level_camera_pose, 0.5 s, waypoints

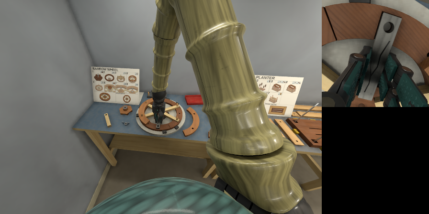R -13 613 533, 0 100 0, -99 0 12, 23. Base. Head -24 43. Camera 645, 0 68 73, 100 0 0
R497653383500600500401500512023 B500500500 E500500

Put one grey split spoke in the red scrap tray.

R497631384501600501400500509000
